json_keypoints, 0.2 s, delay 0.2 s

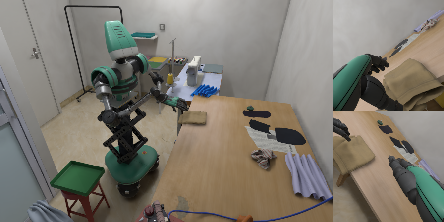R 517 -74 986, 8 6 -100, 77 64 9, 30, tips 55 104 74, 27 143 97, 5 153 102, -18 145 98, -40 123 85. L 470 163 885, 56 12 -82, -80 -18 -57, 90, tips 15 6 124, 21 -99 125, 4 -99 126, -12 -100 121, -27 -97 106. Base. Camera 1074 -1183 1731, -41 76 -51, 88 47 -1
{"right": {"points": [508.4, -81.4, 1105.0, 498.4, -90.3, 983.2, 536.5, -58.6, 987.9], "thumb": [55.2, 103.7, 74.1], "index": [26.9, 143.5, 97.0], "middle": [4.6, 153.3, 101.9], "ring": [-17.8, 144.6, 97.5], "little": [-39.9, 123.1, 85.3]}, "left": {"points": [403.0, 147.9, 983.8, 426.2, 152.7, 854.0, 513.8, 172.9, 916.8], "thumb": [15.0, 5.6, 124.4], "index": [21.1, -99.4, 125.4], "middle": [4.3, -98.8, 125.5], "ring": [-12.5, -100.0, 121.3], "little": [-27.4, -97.0, 106.1]}, "base": [0.0, 0.0, 0.000]}

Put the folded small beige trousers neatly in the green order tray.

{"right": {"points": [508.5, -81.5, 1105.0, 498.6, -90.2, 983.2, 536.4, -58.8, 987.8], "thumb": [54.9, 103.9, 74.2], "index": [26.8, 142.8, 97.0], "middle": [3.8, 152.7, 102.6], "ring": [-17.9, 144.6, 97.5]}, "left": {"points": [394.1, 142.4, 971.0, 423.2, 148.6, 842.5, 507.6, 168.8, 909.2], "thumb": [15.1, 5.5, 124.5], "index": [21.0, -98.9, 125.4], "middle": [4.3, -99.0, 125.5], "ring": [-12.4, -99.4, 121.2], "little": [-27.7, -99.5, 104.9]}, "base": [0.1, -0.1, 0.000]}
